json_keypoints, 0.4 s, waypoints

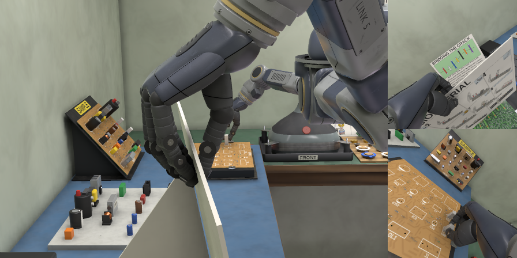R 491 -625 65, 7 0 -100, 97 25 6, 0, tips 16 36 124, 16 58 125, 7 45 63, -10 43 56, -22 42 51. L 170 715 377, -3 -10 -99, -97 -24 5, 0, tips 15 -39 124, 21 -52 125, 3 -50 123, -13 -48 122, -28 -50 109. Base. Camera 7 1209 531, 30 -93 -22, -95 -30 -3
{"right": {"points": [482.6, -625.0, 184.5, 481.1, -628.0, 64.2, 500.4, -623.0, 65.5], "thumb": [16.4, 36.3, 123.7], "index": [15.9, 57.6, 125.0], "middle": [6.6, 44.6, 62.8], "ring": [-9.7, 43.3, 55.7], "little": [-21.9, 41.5, 51.2]}, "left": {"points": [173.5, 727.1, 495.9, 160.0, 713.1, 377.1, 179.4, 717.8, 376.0], "thumb": [14.9, -39.1, 123.5], "index": [21.2, -51.7, 124.5], "middle": [3.5, -49.6, 123.1], "ring": [-12.6, -47.7, 121.5], "little": [-27.9, -49.7, 109.4]}, "base": [0.0, 0.0, 0.000]}

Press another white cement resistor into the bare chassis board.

{"right": {"points": [482.5, -624.9, 172.2, 480.7, -627.8, 51.8, 499.9, -622.6, 53.1], "thumb": [18.0, 50.8, 118.9], "index": [17.6, 44.1, 119.9], "middle": [6.5, 44.6, 62.6], "ring": [-9.8, 43.5, 55.5], "little": [-21.5, 41.5, 51.2]}, "left": {"points": [173.4, 727.0, 497.0, 159.9, 713.0, 378.2, 179.3, 717.7, 377.1], "thumb": [16.1, -72.4, 106.4], "index": [19.1, -28.1, 110.8], "middle": [4.4, -40.2, 118.6], "ring": [-11.7, -43.9, 119.7], "little": [-27.8, -49.7, 109.4]}, "base": [-0.1, -0.2, 0.000]}
